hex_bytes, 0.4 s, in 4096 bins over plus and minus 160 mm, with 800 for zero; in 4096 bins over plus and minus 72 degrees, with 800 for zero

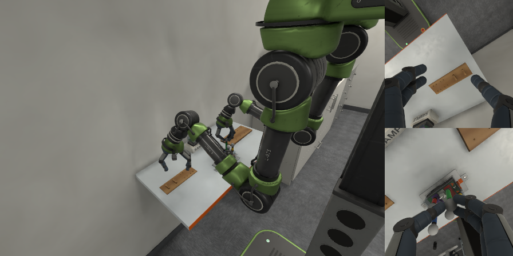R 137 610 873, 8 100 2, 97 -9 24, 11, tips 0 -14 143, 12 15 145, -12 14 145. L -118 551 603, 0 100 0, -100 0 -7, 76, tips 0 47 145, 12 -46 147, -12 -46 147. Base. Camera 1611, -5 51 86, 100 9 0

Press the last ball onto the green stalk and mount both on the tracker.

8158646AD800800800C6680076E81D80088780F8008A080F7FE7FF80080080080064D800800800800800800800800800800800800
